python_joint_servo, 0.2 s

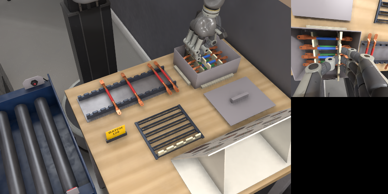R joints -37 41 -6 104 -15 46 114, 517 261 944, -1 -11 -99, -2 -99 11, 0, tips 0 -13 175, 30 11 178, 0 11 178, -30 11 178. Torso joints 863. Base. Camera 1222 -352 1714, -58 30 -75, 47 88 -1
arm.servo_j([-0.645, 0.714, -0.098, 1.808, -0.254, 0.800, 1.984])
arm.gripper.move(0.000)
arm.move_thumb(0.000, -0.013, 0.175)
arm.move_index(0.030, 0.011, 0.178)
arm.move_middle(0.000, 0.011, 0.178)
arm.move_ring(-0.030, 0.011, 0.178)
torso.move(0.863)
base.move(0.000, 0.000, 0.000)

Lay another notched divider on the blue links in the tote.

arm.servo_j([-0.647, 0.721, -0.100, 1.812, -0.251, 0.788, 1.990])
arm.move_thumb(0.000, 0.005, 0.167)
arm.move_index(0.030, 0.002, 0.174)
arm.move_middle(0.000, 0.001, 0.174)
arm.move_ring(-0.030, 0.001, 0.174)
